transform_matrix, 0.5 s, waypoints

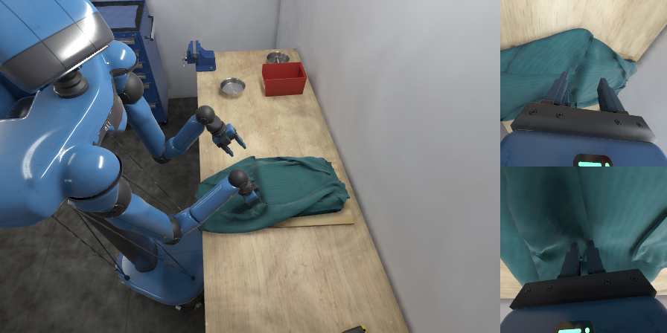R 502 -37 905, 29 9 -95, -31 95 -1, 17. L 456 150 1038, 53 -14 -84, 85 13 51, 56. Base. Camera 373 -623 1991, 11 57 -81, 99 -14 3
right matrix: -0.905 -0.307 0.294 0.502 -0.294 0.952 0.088 -0.037 -0.307 -0.007 -0.952 0.905; gripper: 0.017
left matrix: -0.032 0.848 0.529 0.456 0.982 0.126 -0.142 0.150 -0.186 0.515 -0.837 1.038; gripper: 0.056
base: 0.000 0.000 0.000

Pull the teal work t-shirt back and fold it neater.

right matrix: -0.906 -0.308 0.291 0.504 -0.294 0.951 0.091 -0.041 -0.305 -0.003 -0.952 0.903; gripper: 0.009
left matrix: -0.032 0.848 0.528 0.456 0.982 0.126 -0.142 0.150 -0.186 0.514 -0.837 1.038
